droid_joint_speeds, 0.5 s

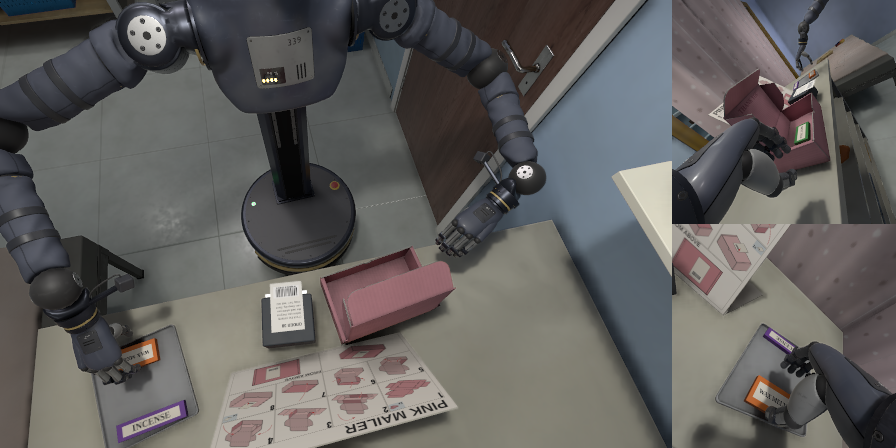R joints 48 75 -65 90 71 -37 15, 545 -461 912, 0 1 -100, 100 8 0, 61, tips 15 9 125, 21 85 126, 4 85 126, -13 86 122, -26 84 111. L joints 14 58 -18 92 114 -62 -70, 491 296 943, 14 -35 -93, -35 86 -37, 25, tips 15 -27 124, 21 -67 125, 4 -67 125, -12 -67 121, -27 -69 109. Torso joints 760. Base. Camera 699 -70 1739, -37 14 -92, 27 96 4

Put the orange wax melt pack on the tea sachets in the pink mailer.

[-0.04, -0.03, 0.00, -0.19, 0.18, 0.08, -0.25, 0.36, 0.000, 0.000, 0.000, 0.000, 0.000, 0.000, 0.000, 0.000, 0.000, 0.000, 0.000, 0.000, 0.000, 0.000, 0.000, 0.00, 0.00, 0.00, 0.00, 0.00, 0.00, 0.00, 0.74, 0.000, 0.000, 0.000, 0.000, 0.000, 0.000, 0.000, 0.000, 0.000, 0.000, 0.000, 0.000, 0.000, 0.000, 0.000, 0.000, 0.000, 0.000, 0.000]
